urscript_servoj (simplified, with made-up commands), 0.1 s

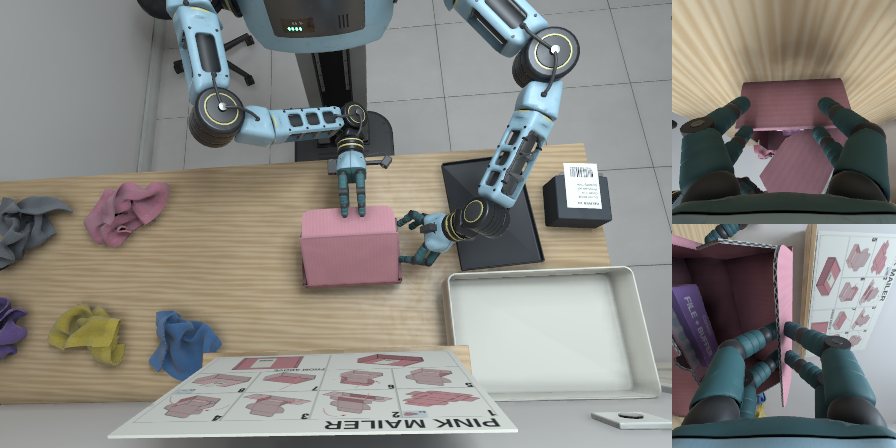R joints 83 -3 -124 102 -3 -108 123, 489 54 982, 100 0 -3, 3 0 100, 0, tips 19 -7 130, 19 5 129, -19 6 129, -19 -6 131. L joints 77 48 -97 75 123 -58 -170, 537 178 876, 1 -59 -81, 100 -3 3, 70, tips 19 43 131, 19 -43 131, -19 -45 131, -19 42 131. Torso joints 712. Base. Camera 745 79 1793, -27 -8 -96, 3 100 -9
right: servoj([1.4399, -0.0553, -2.1599, 1.7787, -0.0590, -1.8812, 2.1467])
right: rq_move(255)
right: set_thumb([0.019, -0.007, 0.130])
right: set_index([0.019, 0.005, 0.129])
right: set_middle([-0.019, 0.006, 0.129])
right: set_ring([-0.019, -0.006, 0.131])
left: servoj([1.3468, 0.8360, -1.6933, 1.3162, 2.1407, -1.0162, -2.9643])
left: rq_move(96)
left: set_thumb([0.019, 0.043, 0.131])
left: set_index([0.019, -0.043, 0.131])
left: set_middle([-0.019, -0.045, 0.131])
left: set_ring([-0.019, 0.042, 0.131])
set_torso([0.712])
set_base([0.000, 0.000, 0.0000])

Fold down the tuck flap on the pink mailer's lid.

right: servoj([1.4443, -0.0507, -2.1585, 1.7823, -0.0557, -1.8661, 2.1423])
right: set_thumb([0.019, 0.022, 0.109])
right: set_index([0.019, -0.035, 0.094])
right: set_middle([-0.019, -0.034, 0.094])
right: set_ring([-0.019, 0.037, 0.091])
left: servoj([1.3408, 0.8083, -1.7046, 1.2897, 2.1372, -1.0335, -2.9615])
left: rq_move(95)
left: set_middle([-0.019, -0.041, 0.132])
left: set_ring([-0.019, 0.026, 0.132])
set_base([0.000, 0.000, -0.0003])
